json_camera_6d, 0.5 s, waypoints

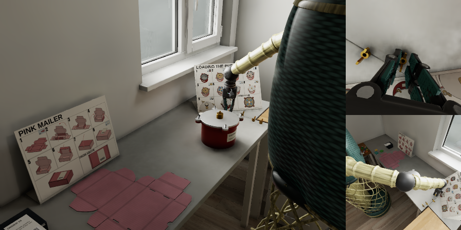R 338 -32 1845, 1 90 43, -95 -12 28, 20. Base. Camera 810, 0 -90 -44
{"arm": {"position": [0.338, -0.032, 1.845], "rotation": [-0.304, 0.410, -0.860, -0.953, -0.121, 0.279], "gripper": 0.020}, "base": [0.000, 0.000, 0.000]}

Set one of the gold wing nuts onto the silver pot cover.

{"arm": {"position": [0.338, -0.030, 1.846], "rotation": [-0.304, 0.412, -0.859, -0.953, -0.123, 0.278], "gripper": 0.000}, "base": [0.000, 0.000, 0.000]}
